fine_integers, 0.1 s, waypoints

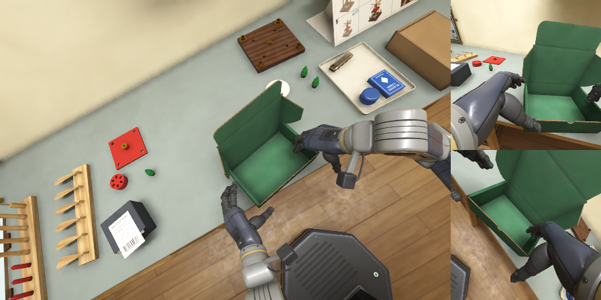R 455 -144 917, -16 -1 -99, 96 23 -16, 96, tips 15 -12 123, 21 106 124, 2 109 126, -12 107 122, -28 104 102. L 488 62 922, 35 -64 -68, -93 -30 -19, 96, tips 15 12 123, 21 -105 124, 4 -106 125, -13 -106 122, -28 -104 102. Base. Camera 413 84 1484, 38 -9 -92, -62 -77 -18
45526,-14363,91746,-18739,-23615,1662,9600,1492,-1241,12270,2109,10550,12393,225,10864,12567,-1234,10651,12181,-2773,10398,10242,48813,6238,92239,20622,-16319,10493,9600,1493,1167,12297,2146,-10510,12411,358,-10598,12494,-1273,-10581,12176,-2819,-10412,10216,0,0,0

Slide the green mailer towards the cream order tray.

45724,-16611,91660,-19492,-22828,-421,9600,1500,-1277,12271,2103,10647,12403,292,10699,12537,-1226,10652,12179,-2757,10399,10258,47866,8013,91417,20170,-17269,9414,9600,1499,1156,12324,2140,-10559,12392,365,-10623,12526,-1266,-10694,12161,-2804,-10390,10212,-30,-10,-1
